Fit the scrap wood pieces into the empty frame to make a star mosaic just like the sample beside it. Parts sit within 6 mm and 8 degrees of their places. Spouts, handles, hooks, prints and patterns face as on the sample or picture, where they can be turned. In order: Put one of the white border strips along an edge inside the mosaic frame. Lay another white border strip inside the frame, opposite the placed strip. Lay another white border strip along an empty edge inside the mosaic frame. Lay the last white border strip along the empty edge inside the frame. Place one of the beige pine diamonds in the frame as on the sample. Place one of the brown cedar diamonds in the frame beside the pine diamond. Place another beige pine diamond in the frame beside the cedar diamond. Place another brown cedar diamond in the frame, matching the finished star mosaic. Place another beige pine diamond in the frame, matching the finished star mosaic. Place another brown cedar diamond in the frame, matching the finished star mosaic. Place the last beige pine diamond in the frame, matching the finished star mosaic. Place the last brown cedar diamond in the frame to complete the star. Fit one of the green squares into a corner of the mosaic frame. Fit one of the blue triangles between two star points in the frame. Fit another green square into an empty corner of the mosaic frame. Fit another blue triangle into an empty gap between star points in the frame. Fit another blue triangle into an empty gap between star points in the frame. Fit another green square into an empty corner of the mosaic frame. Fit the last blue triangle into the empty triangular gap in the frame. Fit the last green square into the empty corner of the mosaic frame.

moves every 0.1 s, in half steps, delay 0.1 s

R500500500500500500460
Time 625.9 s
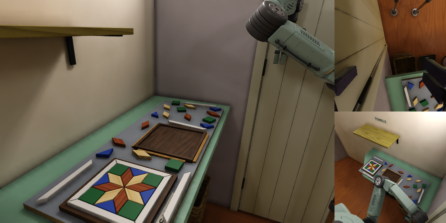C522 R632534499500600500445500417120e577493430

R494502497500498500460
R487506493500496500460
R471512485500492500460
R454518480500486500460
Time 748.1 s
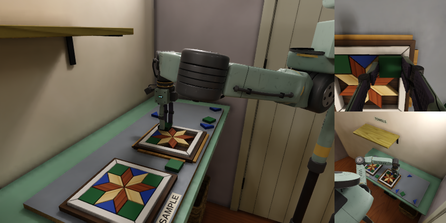C522 R497588442500600500539500592044e515521353

R500508500
hold
hold
hold
R500500500500500500510
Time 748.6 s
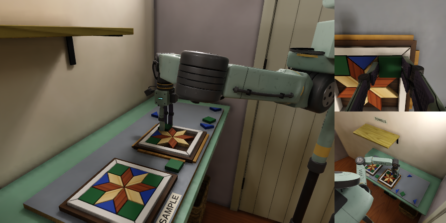C522 R497589442500600500539500592044e515522353

R500500500500500500507
hold
hold
hold
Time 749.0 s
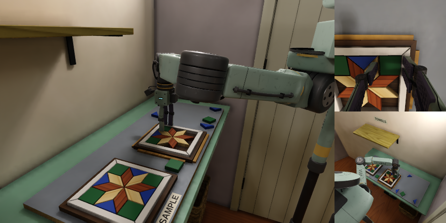C522 R497589442500600500539500592051e515522353

hold
R500492500
R502482500
R512474503
R528474507500500500490
R547480512
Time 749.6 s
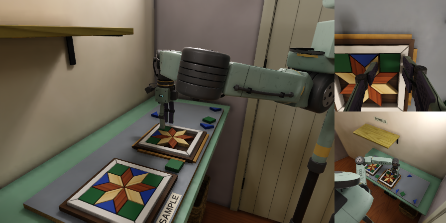C522 R498586442500600500539500592051e515520353

R569490516
R586496522500502500500
R598500525
R604506526
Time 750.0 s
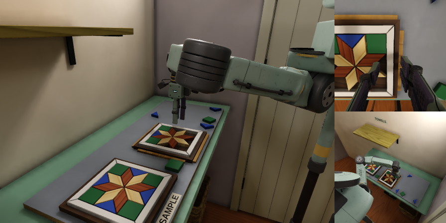C522 R515583446499600500540500592041e515516357

R602508526
R588510522
R573510519
R551508513500502498500
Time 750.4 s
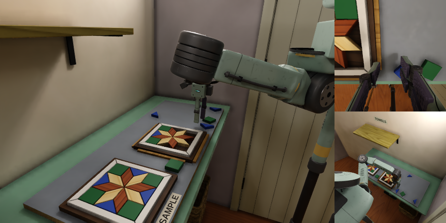C522 R536585451499600500540500592041e512513366

R530506507
R514504503e495508508
Re498508502
hold
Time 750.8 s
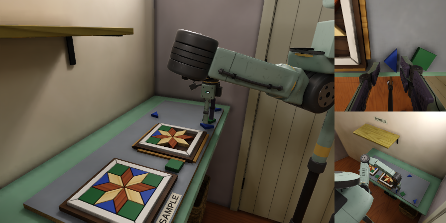C522 R542586453500600500541500591041e512514368

hold
R498516500500498500500
R498532500
R498534500
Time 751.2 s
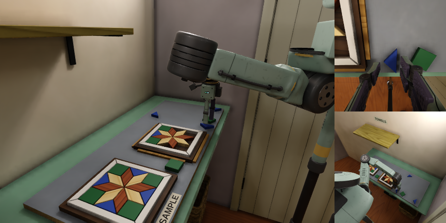C522 R542587453500600500540500592041e511515368

R500524500500500500482
R500514500
R500508500
hold
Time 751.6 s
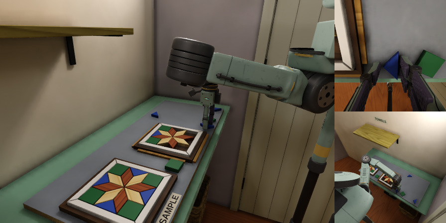C522 R541593453500600500540500592033e511517369

hold
hold
hold
R500490500
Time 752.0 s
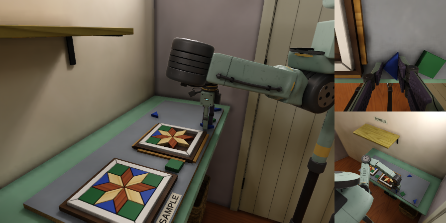C522 R541593453500600500540500592030e511517369

R498480500
R494470497
R488464495
R473470487
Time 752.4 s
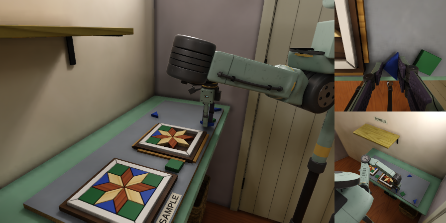C522 R541588452500600500540500592030e512514367

R458478480
R440488470
R429496465500498500500
R423504463
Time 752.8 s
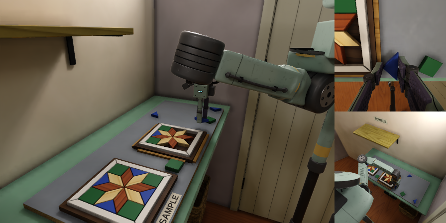C522 R530584447500600500540500592030e515515357

R423506463
R433506468
R444506473e508516475
R461506482
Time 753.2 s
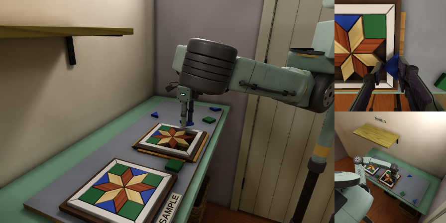C522 R515585440501600500539500592030e518518349

R477506488
R488502495
hold
hold
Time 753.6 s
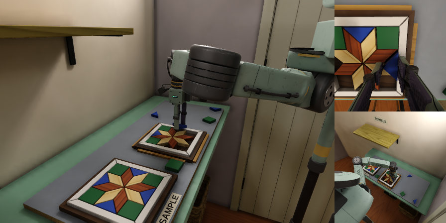C522 R510586438500600500539500592030e518519348

hold
hold
R502504500
R502508502
R502510502
